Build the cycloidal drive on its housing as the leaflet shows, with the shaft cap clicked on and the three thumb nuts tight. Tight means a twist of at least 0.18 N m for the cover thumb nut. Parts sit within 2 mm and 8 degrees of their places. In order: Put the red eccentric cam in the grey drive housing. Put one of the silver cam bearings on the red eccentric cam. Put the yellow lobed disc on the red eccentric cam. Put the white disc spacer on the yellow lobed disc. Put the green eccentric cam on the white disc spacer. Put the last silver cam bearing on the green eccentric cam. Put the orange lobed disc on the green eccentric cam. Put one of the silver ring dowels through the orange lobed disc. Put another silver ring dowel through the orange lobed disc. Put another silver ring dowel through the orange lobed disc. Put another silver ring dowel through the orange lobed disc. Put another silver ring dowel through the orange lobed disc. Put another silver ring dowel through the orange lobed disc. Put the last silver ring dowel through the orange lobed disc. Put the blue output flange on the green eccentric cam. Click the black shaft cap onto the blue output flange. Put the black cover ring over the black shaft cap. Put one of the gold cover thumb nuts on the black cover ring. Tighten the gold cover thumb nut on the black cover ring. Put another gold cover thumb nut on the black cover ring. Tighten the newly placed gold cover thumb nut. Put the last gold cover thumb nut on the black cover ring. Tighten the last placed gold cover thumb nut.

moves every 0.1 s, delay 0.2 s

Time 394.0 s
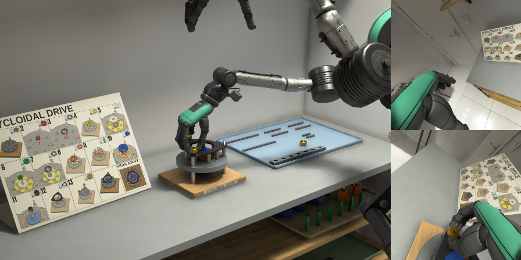C519 R500655662500600500403500475017t514531624i524564626m506563625r491540561l479539555e600619700 L513545552500600500600500502096t515512623i521394624m504394625r487393622l472396602e576562516

R501499499500557500500r499501498l500501498
R500499500500557500500
R500499500500556499500
R500499500500556499500m500493498r500501498l500501499
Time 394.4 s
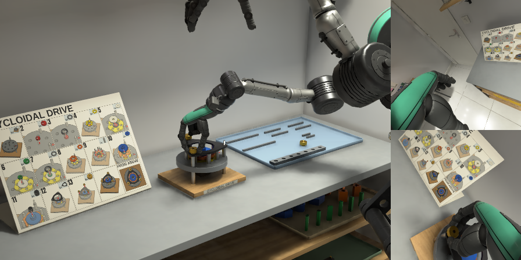C519 R500655662500600499416500554017t515531624i525564626m505562625r490540558l479540553e594624686 L513545552500600500600500502096t515512623i521394624m504394625r487393622l472396602e576562516

R500500499501557499500
R500500499501548499500
R501499499501527499500
Rt504517495i498490497m501495498r500502499l500501499
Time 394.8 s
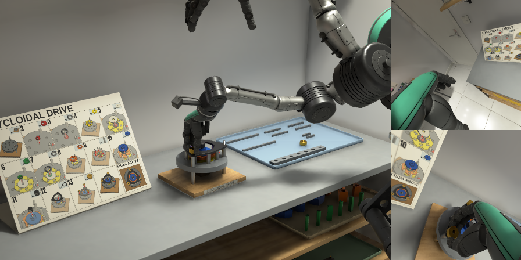C519 R500654662499600499482501598017t514530624i525563626m505562625r490541556l478541551e583619666 L513545552500600500600500502096t515512623i521394624m504394625r487393622l472396602e576562516

Rt504513496i498492498m501496498
R501499500500500499500
hold
Ri498491497
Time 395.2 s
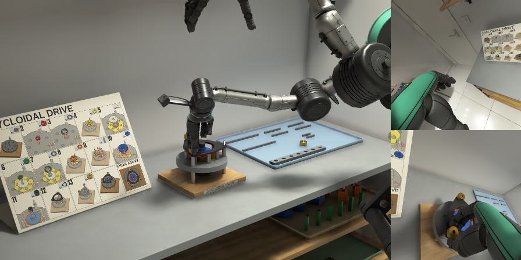C519 R500654662500600500496500600018t515530625i525563626m506562625r490543556l478542551e581618664 L513545552500600500600500502096t515512623i521394624m504394625r487393622l472396602e576562516

R500500500500499500500t501508498i499494498m500498499
R500500500500496500500t500501500i500499500m500499500
R500500500500486500500t500499500i500501500m500501500
R500500501500467500500t500498500i500502500m500502500e518514531
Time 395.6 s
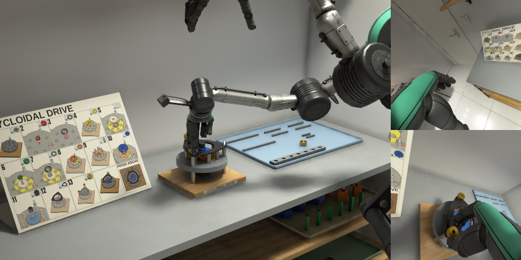C519 R500654662500600500495500600018t515530624i525563626m506562625r490543555l478542550e581618664 L513545552500600500600500502096t515512623i521394624m504394625r487393622l472396602e576562516

R500500501500451500500t500498500i500502500m500502500
R501499501501444500500t500498500i500503500m500503500
R501499500501443501500t500496500i500505500m500505500r500498502l500499502
R501499500500443501500t500497500i499504500m500504500r500499503l500499503e526498547
